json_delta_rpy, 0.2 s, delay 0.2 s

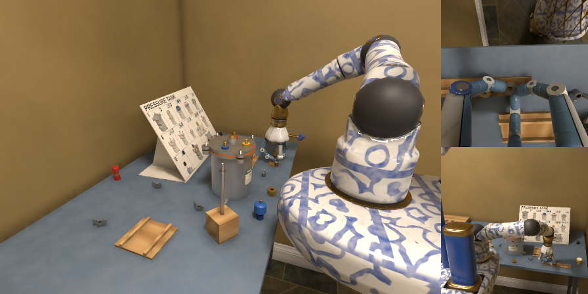R 292 -413 14, 1 0 -100, 55 83 1, 13, tips 0 -24 133, 9 6 133, -7 5 132. Base. Camera 201 533 453, 30 -88 -38, -95 -32 0

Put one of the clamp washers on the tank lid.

{"arm": {"position": {"x": 13.1, "y": 23.3, "z": 41.2}, "grip": 0.00, "thumb": {"thumb_x": 0.0, "thumb_y": 1.7, "thumb_z": -0.1}, "index": {"index_x": -2.1, "index_y": -2.0, "index_z": -1.7}, "middle": {"middle_x": 1.1, "middle_y": -1.0, "middle_z": -0.9}}}
